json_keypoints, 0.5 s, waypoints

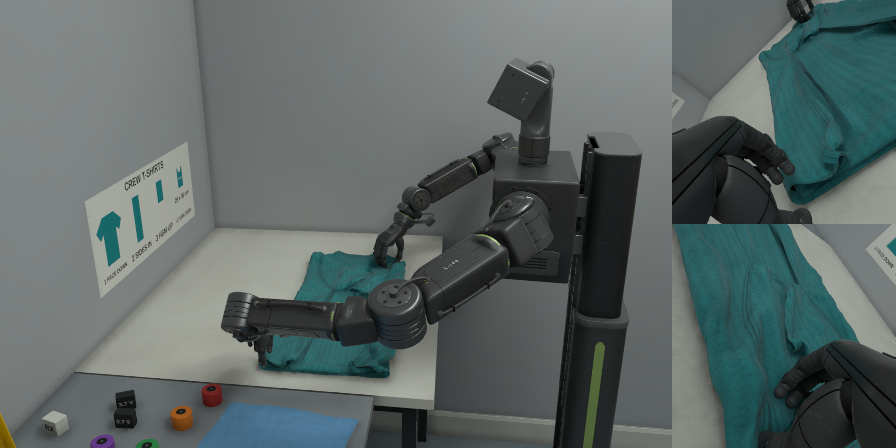R 413 -298 16, 0 0 -100, 71 71 0, 29, tips 13 19 104, 18 61 105, 3 61 105, -10 60 102, -24 61 92. L 573 308 49, 3 -14 -99, -18 97 -15, 30, tips 13 -18 104, 18 -61 106, 4 -61 105, -10 -61 103, -23 -63 92. Base. Camera 105 1427 775, 25 -91 -34, -97 -25 -3
{"right": {"points": [413.3, -298.3, 135.6, 395.7, -315.5, 15.6, 430.4, -280.9, 15.5], "thumb": [12.5, 19.3, 104.5], "index": [17.7, 60.8, 104.6], "middle": [3.4, 61.0, 104.6], "ring": [-10.5, 59.5, 102.1], "little": [-23.6, 61.4, 92.0]}, "left": {"points": [569.6, 325.6, 168.1, 568.3, 332.8, 45.7, 577.5, 284.1, 53.0], "thumb": [12.6, -18.1, 103.9], "index": [17.5, -60.7, 105.9], "middle": [3.5, -60.9, 105.0], "ring": [-10.1, -60.8, 102.5], "little": [-22.8, -62.7, 91.6]}, "base": [0.0, 0.0, 0.000]}

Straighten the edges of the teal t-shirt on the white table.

{"right": {"points": [413.2, -298.8, 134.3, 399.2, -312.3, 14.3, 426.6, -284.9, 14.3], "thumb": [12.8, 24.6, 103.7], "index": [17.7, 57.0, 104.7], "middle": [3.4, 56.3, 104.4], "ring": [-10.4, 53.2, 102.1], "little": [-23.1, 55.0, 92.0]}, "left": {"points": [569.8, 325.6, 168.1, 568.3, 332.9, 45.7, 577.6, 284.0, 53.0], "thumb": [12.4, -18.1, 103.8], "index": [17.6, -60.7, 105.9], "ring": [-10.3, -60.7, 102.2], "little": [-22.7, -62.7, 91.6]}}
